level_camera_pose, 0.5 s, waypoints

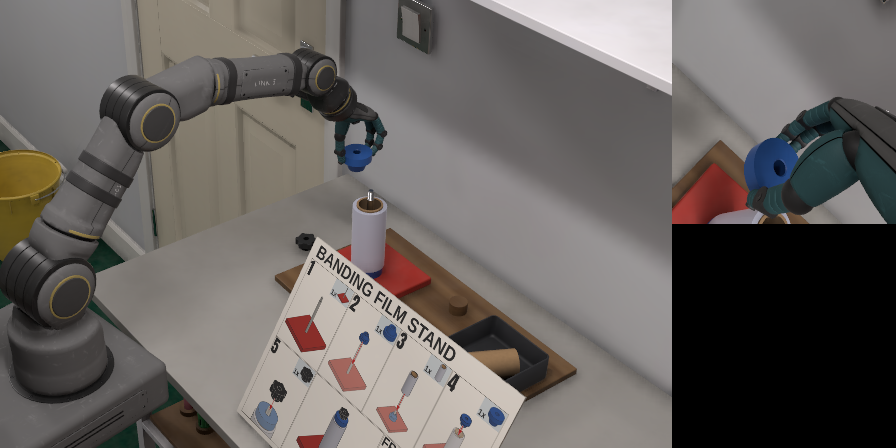R 52 970 1634, 1 100 1, 80 -1 61, 45, tips 13 8 105, 18 64 105, 3 65 105. Camera 2050, 1 57 82, 100 -2 0
R513743658501600501580499561045t500500500i500500500m500500500

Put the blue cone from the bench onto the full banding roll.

R519742643500600500580500561031t501522497i500486497m500492498
